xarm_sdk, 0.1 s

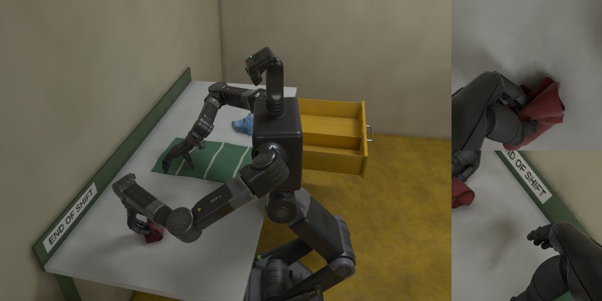R 409 -97 930, 8 2 -100, 96 26 9, 96, tips 15 -12 123, 21 106 124, 4 106 125, -12 106 122, -28 104 102. L 482 151 840, -70 -12 -71, -69 -13 71, 8, tips 16 -34 125, 21 -56 125, 4 -57 124, -13 -53 122, -28 -53 109. Base. Camera 36 1232 1932, 10 -82 -56, -99 -9 -5
right.set_servo_cartesian([409.1, -96.6, 930.1, 175.1, -0.1, 105.4])
right.set_gripper_position(850)
right.move_thumb(15.0, -11.9, 122.9)
right.move_index(21.2, 105.9, 124.1)
right.move_middle(3.7, 106.2, 125.4)
right.move_ring(-12.5, 106.4, 121.8)
right.move_little(-27.7, 103.9, 102.5)
left.set_servo_cartesian([481.6, 151.4, 839.6, 134.9, 0.3, -80.0])
left.set_gripper_position(69)
left.move_thumb(15.9, -33.6, 124.6)
left.move_index(21.2, -55.9, 125.2)
left.move_middle(4.4, -56.8, 124.4)
left.move_ring(-13.0, -53.0, 122.2)
left.move_little(-27.7, -53.4, 109.3)
base.move(0.0, 0.0, 0.0)

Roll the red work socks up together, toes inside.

right.set_servo_cartesian([409.2, -96.4, 930.0, 175.0, -0.1, 105.4])
right.move_thumb(15.0, -12.0, 122.9)
right.move_index(21.1, 106.0, 124.5)
right.move_middle(3.8, 106.7, 125.2)
right.move_ring(-12.4, 106.5, 121.8)
right.move_little(-27.7, 104.4, 102.5)
left.set_servo_cartesian([483.8, 151.4, 838.2, 136.3, 0.0, -80.0])
left.set_gripper_position(144)
left.move_thumb(14.9, -25.6, 123.6)
left.move_index(21.2, -69.9, 125.2)
left.move_middle(4.4, -71.8, 125.4)
left.move_ring(-13.0, -71.0, 122.2)
left.move_little(-29.7, -71.4, 110.3)
